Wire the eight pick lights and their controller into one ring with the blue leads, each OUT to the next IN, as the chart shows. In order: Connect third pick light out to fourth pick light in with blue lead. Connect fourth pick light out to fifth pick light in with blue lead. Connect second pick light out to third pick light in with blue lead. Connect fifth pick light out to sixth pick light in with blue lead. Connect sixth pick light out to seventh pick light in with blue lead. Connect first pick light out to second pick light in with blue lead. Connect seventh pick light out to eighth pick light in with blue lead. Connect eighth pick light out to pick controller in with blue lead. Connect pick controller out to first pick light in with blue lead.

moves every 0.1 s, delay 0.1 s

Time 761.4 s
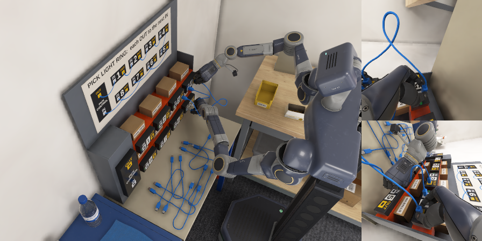C549 R527751543439572532453499412003t516533624i516557626m507545563r490543556l478542551e643693545 L524792525437571533453500411003t514466624i516441626m507455563r490457555l478458550e553756410

hold
hold
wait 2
Rt503518494i503482493 L500498499502500500500
Rt500499500i500499500 L499497500504499500500
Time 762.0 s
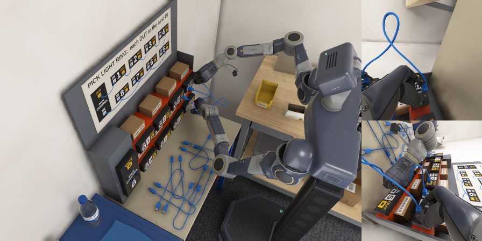C549 R527751543438572532453499412003t516533624i516557626m507545563r490543556l478542551e643693545 L524792525437571533453500412003t514466624i516441626m507455563r490457555l478458550e553756409

Rt500499500i500501500 L498498500504499499500
Rt500498500i500503500 L498498500504499499500
Rt501498499i500503499 L497499500501500500500
Rt500494499i499509499m500500502r500499502l500499501 L496499500499502502500
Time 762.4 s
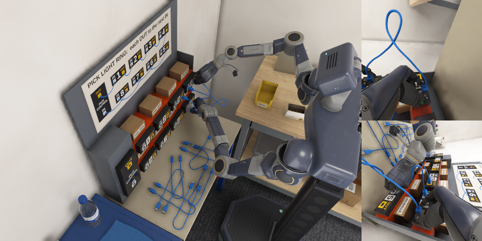C549 R527751543439572532453499412008t515530624i516560626m507545563r490543556l478542551e643693545 L523791526438569536455505411003t514466624i516441626m507455563r490457555l478458550e553757409

Rt500488500i499513500m500501504r500500504l501497503 L495499501497505503500
Rt499492500m500499504r500499503l500499504 L494499502495506503500
Rt500497501i500505500m500498507r500498506l500499503 L494498501495505502500
Rm500498507r500498505l500501504 L493497501496504502500t502479492i504522491l500500501e492485507
